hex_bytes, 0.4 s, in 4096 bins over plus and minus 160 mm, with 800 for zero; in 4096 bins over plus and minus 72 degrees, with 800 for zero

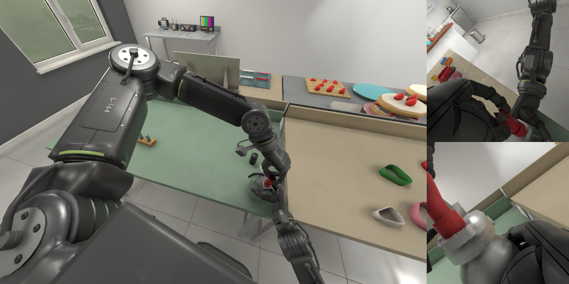R 180 517 243, -67 20 71, 73 -1 69, 66, tips 14 0 104, 18 79 105, 4 79 106, -10 79 103, -22 76 91. L 177 402 217, 0 100 0, -84 0 55, 1, tips 14 -33 102, 27 -57 106, 4 -35 97, -8 -34 51, -18 -33 46. Base. Head 27 48. Camera 1399, 0 75 66, 100 0 0

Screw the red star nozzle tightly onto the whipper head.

8008008008008008005D280080080080080080080080080080080080080F7F88037F87FF8038007F89C7FA97C591F88F81777883680C78C8378017F47E57FC7F87EA800800800800800
